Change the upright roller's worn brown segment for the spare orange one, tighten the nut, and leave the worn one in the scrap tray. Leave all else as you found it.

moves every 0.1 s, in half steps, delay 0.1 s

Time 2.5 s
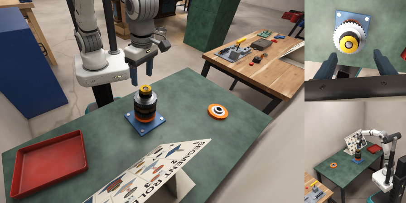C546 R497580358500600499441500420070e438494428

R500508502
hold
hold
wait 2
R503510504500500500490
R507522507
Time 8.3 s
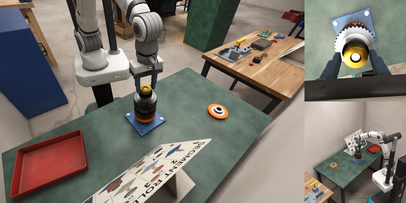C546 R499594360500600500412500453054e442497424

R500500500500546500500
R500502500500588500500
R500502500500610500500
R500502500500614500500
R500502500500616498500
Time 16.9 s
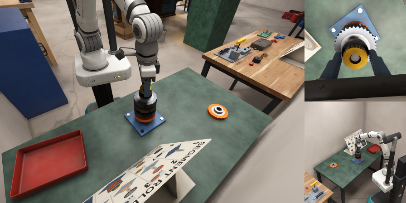C546 R499594360500600500492500600054e443497424

R500500500500614500500
R500498500500616498500
R500498500500616498500
R500500500500614500500
R500500500500614500500
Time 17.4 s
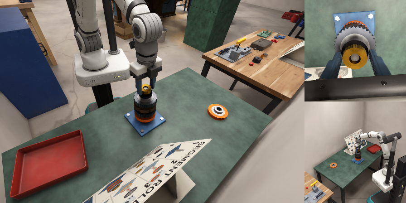C546 R499594360500600500582500557054e442497424

R500500500500616500500
R498498502500616500500
R500500500500616500500
R500500500500614498500
R500500500500614498500
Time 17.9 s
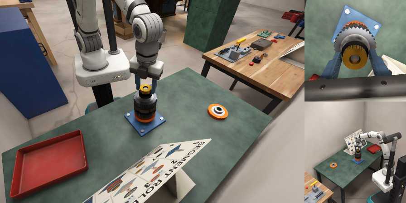C546 R499594360500600500591500458054e443497424

R500498500500616500500
R500500500500616500500
R500500500500616500500
R498500500500614500500
R500500500500614500500
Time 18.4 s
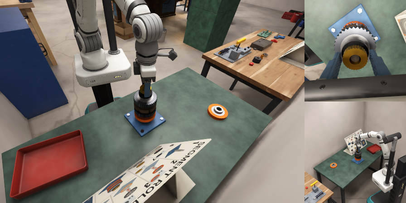C546 R499594360500600500509500400054e443497424

R500500500500616498500
R500498502500592498500
R500498502500546500500
R500500500
hold
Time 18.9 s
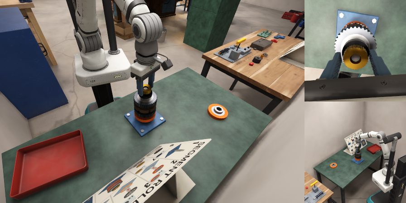C546 R499594360500600500440500420054e442497424

R500500500500500500460
R500500500500500500460
R500500500500500500460
R500498500500500500460
R500498502500500500490
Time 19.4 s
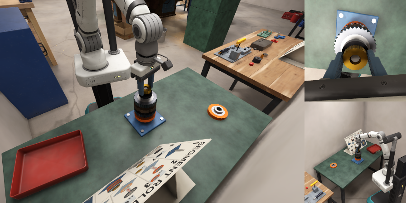C546 R499594360500600500440500420045e443497424

R500498502500500500490
R500498502500474500490
R500498502500430500500
R500498500500398500500
R500498500500386500500
R500498500500384500500
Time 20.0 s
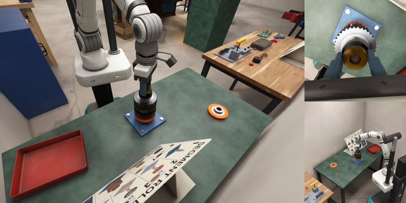C546 R499594360500600500479500402045e443497424

R500498500500384500500
R500498500500384500500
R500498500500384500500
R500498500500386500500
R500498500500386500500
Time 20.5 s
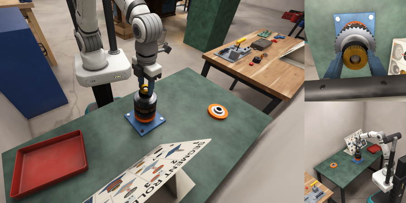C546 R499594360500600500574500433045e442497424

R500498500500384500500
R500498500500384500500
R502498500498384500500
R502498500498384500500
R502498500500384500500
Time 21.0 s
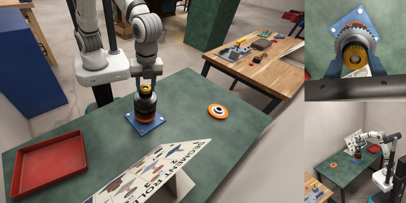C546 R499594360500600500595500530045e442497424

R502498500500384500500
R502498500500386500500
R502498500498386500500
R502498500498384500500
R502498500498384500500
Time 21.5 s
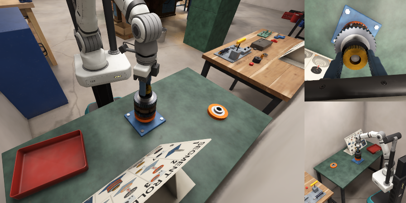C546 R499594360500600500522499598045e442497424

R502498500498384500500
R502498500498384500500
R502496502498384500500
R502496502498384500500
R502496502500384500500
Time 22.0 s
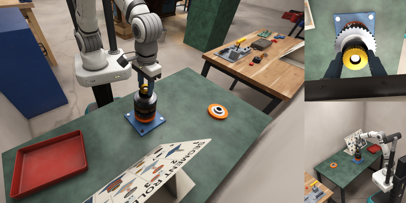C546 R499594360500600501426500567045e442497424

R502494502500386500500
R502494502500386500500
R500494502500384500500
R500494502500408500500
R500494502500454500500
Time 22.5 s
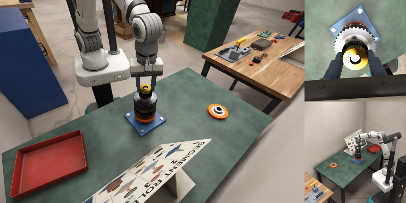C546 R499594360500600500405500470045e442497424

hold
hold
R500494502500500500510
R500494502500500500509
hold
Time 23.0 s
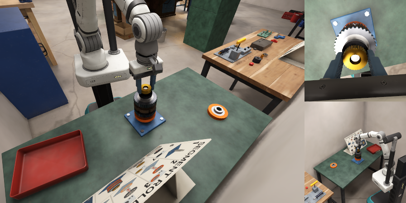C546 R499594360500600500413500451046e442497424

hold
R500500500500508500500
R500500500500546500500
R500502500500588500500
R500502500500610500500
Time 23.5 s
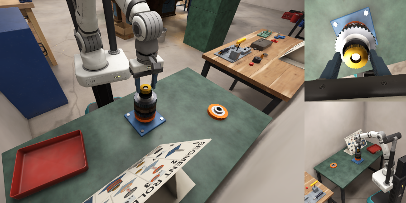C546 R499593360500600500407500463054e442497424

R498502500500614500500
R498502500500616500500
R500502500500616500500
R500502500500616500500
R500500500500614500500
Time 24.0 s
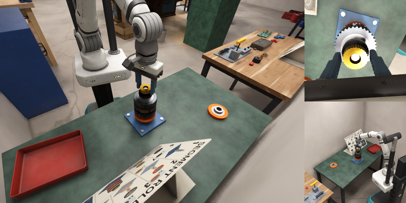C546 R499594360500600500420500560054e442497424

R500500500500614500500
R500500500500616500500
R500500500500616500500
R500500500500616500500
R500500500500616498500
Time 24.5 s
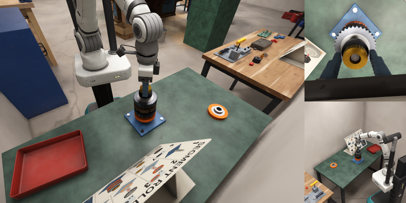C546 R499594360500600500512500599054e443497424

R500498500500614498500
R498498500500614500500
R500500500500616500500
R500500500500616500500
R500500502500614500500
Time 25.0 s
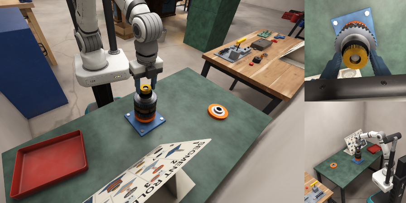C546 R499594360500600500592500539054e442497424

R500500500500614500500
R500500500500616500500
R500498500500616498500
R500498500500616498500
R500500500500614500500
